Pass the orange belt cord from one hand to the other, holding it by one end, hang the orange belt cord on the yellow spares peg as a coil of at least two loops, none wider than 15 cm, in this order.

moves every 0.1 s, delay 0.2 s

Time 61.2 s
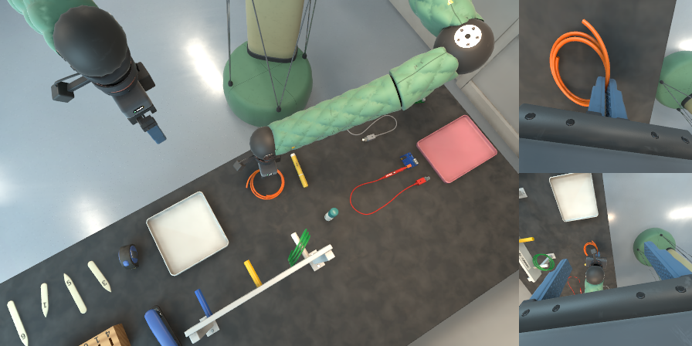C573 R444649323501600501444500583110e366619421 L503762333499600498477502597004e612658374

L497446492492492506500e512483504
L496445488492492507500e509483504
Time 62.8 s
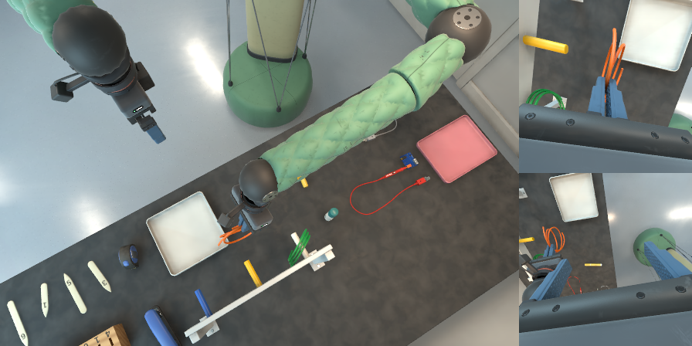C573 R443649323501600501444500583110e366619421 L488717277480593470450516585004e601643370

L497497488e478508495
L499498495e484508497
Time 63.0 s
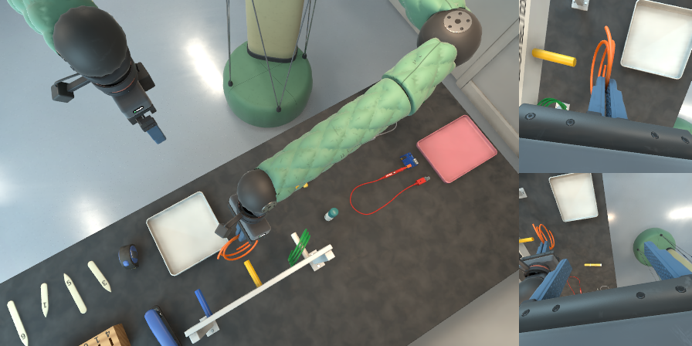C573 R443649323501600501444500583110e366619421 L486717272479593469449516585004e597645369

hold
hold
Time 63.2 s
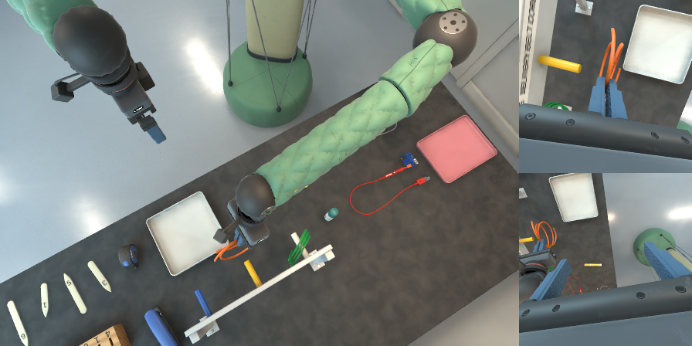C573 R443649323501600501444500583110e366619421 L486717270479592468449517584004e595645369

hold
hold
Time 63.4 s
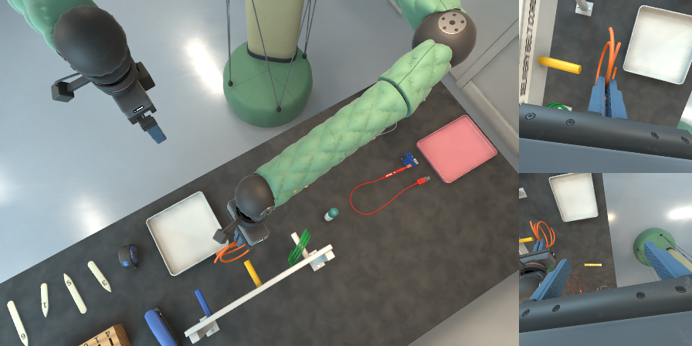C573 R443649324501600501444500583110e366619421 L486717270479592468449517584004e595645369

hold
hold
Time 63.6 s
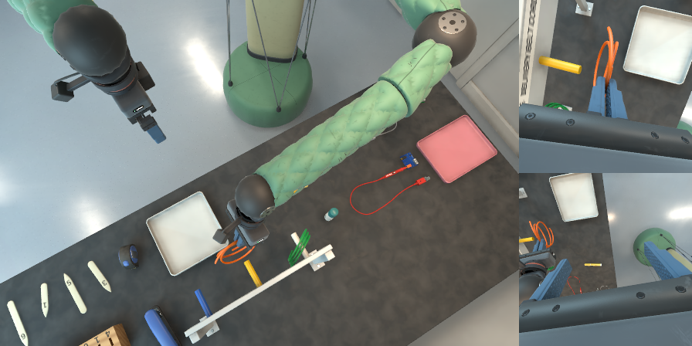C573 R444649324501600501444500583110e366619421 L486717270479592468449517584004e595645369

hold
hold
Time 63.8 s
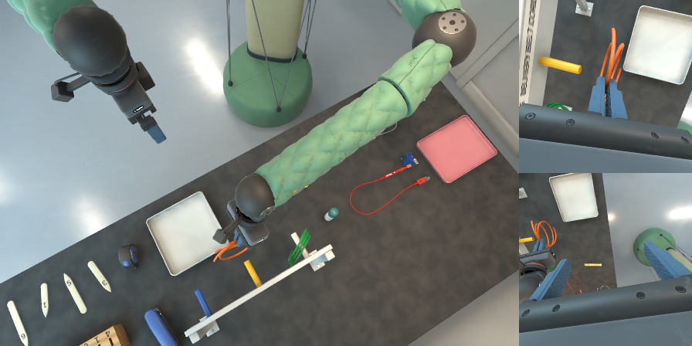C573 R444649324501600501444500583110e366619421 L486717270479592468449517584004e594645369

hold
hold
